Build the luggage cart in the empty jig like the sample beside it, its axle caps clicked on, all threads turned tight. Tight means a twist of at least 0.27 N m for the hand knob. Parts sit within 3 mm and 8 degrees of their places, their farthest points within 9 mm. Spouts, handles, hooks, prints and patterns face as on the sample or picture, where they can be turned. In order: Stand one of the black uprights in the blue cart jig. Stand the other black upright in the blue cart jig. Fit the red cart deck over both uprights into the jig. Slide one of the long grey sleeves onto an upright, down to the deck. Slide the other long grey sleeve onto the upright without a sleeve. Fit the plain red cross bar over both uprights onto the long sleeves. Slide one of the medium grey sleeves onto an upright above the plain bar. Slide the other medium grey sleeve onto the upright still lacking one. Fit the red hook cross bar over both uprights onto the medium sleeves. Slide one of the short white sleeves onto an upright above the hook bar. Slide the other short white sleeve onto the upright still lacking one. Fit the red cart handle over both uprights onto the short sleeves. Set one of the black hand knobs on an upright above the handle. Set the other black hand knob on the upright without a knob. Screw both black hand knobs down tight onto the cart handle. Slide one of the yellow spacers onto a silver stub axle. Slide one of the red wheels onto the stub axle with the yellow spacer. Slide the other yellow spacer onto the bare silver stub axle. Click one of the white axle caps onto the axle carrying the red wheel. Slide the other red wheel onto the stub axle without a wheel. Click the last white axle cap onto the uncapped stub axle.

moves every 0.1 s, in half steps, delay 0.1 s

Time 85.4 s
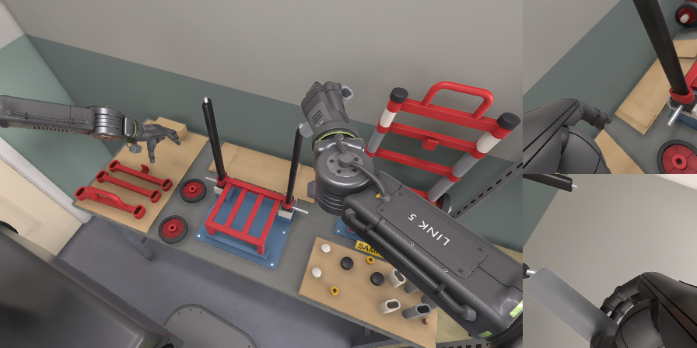C556 R531585345554533577429469563019t513522604i521553606m505553605r491536547l481535542e562566233 L426669383506600495437500422081t512510603i520413605m505411606r491466555l482467550e348589341

R463476524504468460500
R463492524502470460500
R467504523503474464500
R470514520502478468500
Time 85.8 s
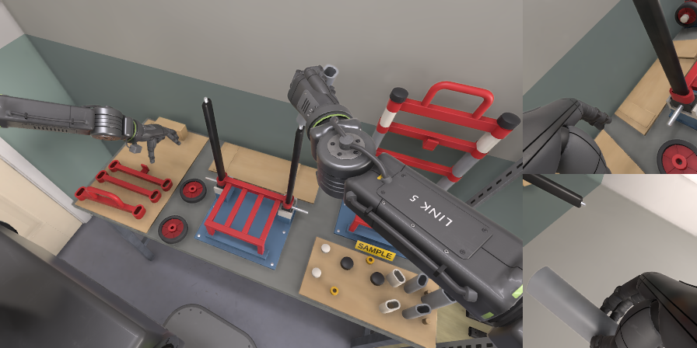C556 R525581350546520587414486549019t513522604i521553606m505553605r491536547l481535542e561562237 L426669383506600495437500422081t512510603i520413605m505411606r491466555l482467550e348589341

R477522514502482475500
R484528508501486481500
R491530504
R496528499
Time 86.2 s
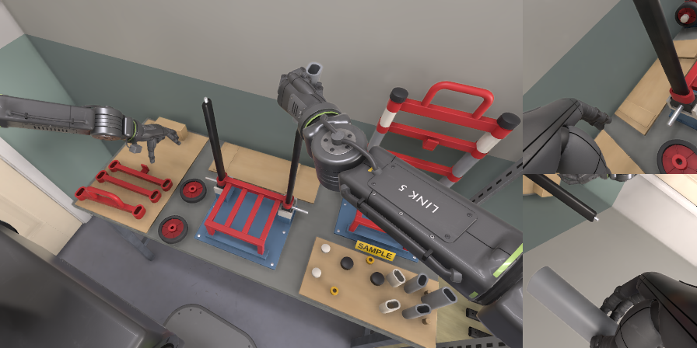C556 R521585353539514591408498540019t513522604i521553606m505553605r491536547l481535542e561564240 L426669383506600495437500422081t512510603i520413605m505411606r491466555l482467550e348589341

R498520499t502520493i497486495m500493497
hold
hold
hold
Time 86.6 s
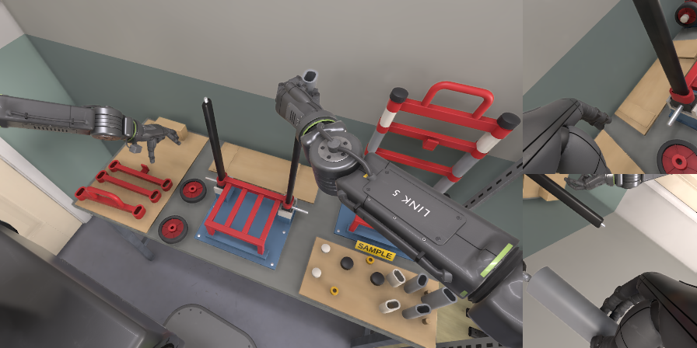C556 R520588353539513591408499539019t513522604i520553606m505553605r491536547l481535542e562566241 L426669383506600495437500422081t512510603i520413605m505411606r491466555l482467550e348589341

hold
hold
hold
R501500496
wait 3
R499498496501498496500
R498498494500496494500
R500498494502496491500
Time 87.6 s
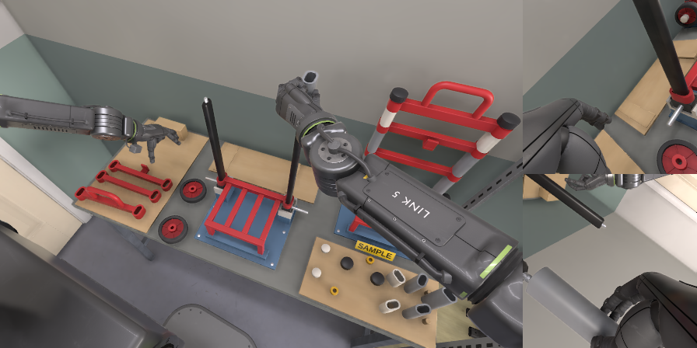C556 R520588353538513591408499539019t513522604i520553606m505553605r491536547l481535542e562566241 L426669383506600495437500422081t512510603i520413605m505411606r491466555l482467550e348589341

R500500494502496491500
R501502496
R499506496
R499510498
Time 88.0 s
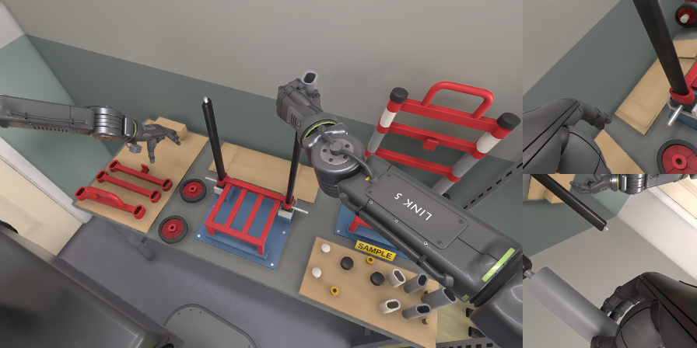C556 R520588353537511592407503537019t513522604i520553606m505553605r491536547l481535542e562566240 L426669383506600495437500422081t512510603i520413605m505411606r491466555l482467550e348589341

R499516498
R499520498e502508506
R499524496e502514508
R499530496e503516505
